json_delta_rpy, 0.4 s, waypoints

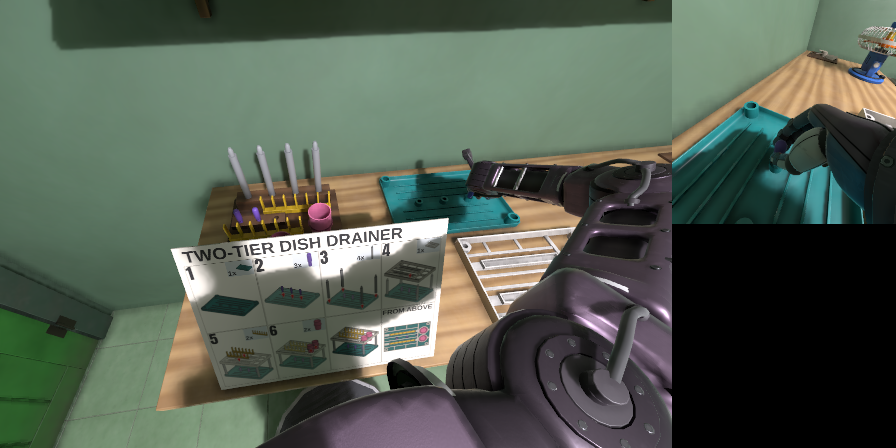R 426 -640 54, 48 -15 -86, -26 -97 2, 8, tips 13 28 104, 20 48 105, 5 50 105, -9 36 47, -18 35 43. Base. Camera 118 -36 564, 56 -27 -78, -43 -90 0

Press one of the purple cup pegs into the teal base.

{"arm": {"position": {"x": -0.2, "y": 0.1, "z": 1.8}, "grip": 0.09, "thumb": {"thumb_x": -0.4, "thumb_y": -1.1, "thumb_z": 0.1}, "index": {"index_x": 0.0, "index_y": 1.2, "index_z": 0.2}, "middle": {"middle_x": 0.0, "middle_y": 1.3, "middle_z": 0.3}, "ring": {"ring_x": -0.3, "ring_y": -0.6, "ring_z": 0.5}, "little": {"little_x": 0.5, "little_y": -0.8, "little_z": 0.7}}, "base": {"forward": -0.1, "left": -0.1, "turn_left": 0.0}}
